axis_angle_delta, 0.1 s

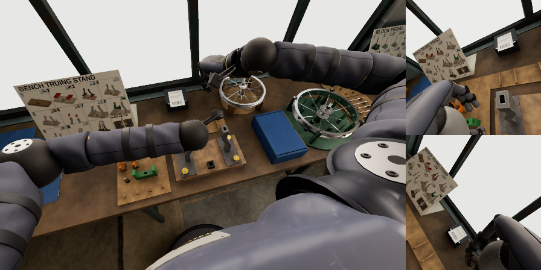R 500 -240 379, 20 5 -98, 95 25 21, 0, tips 14 38 123, 19 49 125, 6 44 68, -10 41 60, -22 40 55. L 426 -101 235, 0 -1 -100, -96 -28 0, 33, tips 15 -23 124, 24 -70 125, 6 -71 125, -10 -40 66, -22 -39 59. Base. Head -27 57. Camera 113 -32 773, 49 -25 -84, -45 -89 0

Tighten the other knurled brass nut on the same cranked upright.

right position: 0.0 0.0 0.0; gripper: 0.0; thumb: 0.1 0.4 -0.1; index: -0.1 0.2 0.0; middle: 0.0 0.0 0.0; ring: 0.0 0.0 0.0; little: 0.0 0.0 0.0
left position: -1.5 0.4 -3.0; rotation: 0.00 0.01 1.00 14.0; thumb: 0.0 0.0 0.0; index: 0.0 0.0 0.0; middle: -0.1 0.0 0.0; ring: 0.0 0.0 -0.1; little: 0.0 0.0 0.0
base: 0.0 0.0 0.0
head: 0.1 0.0
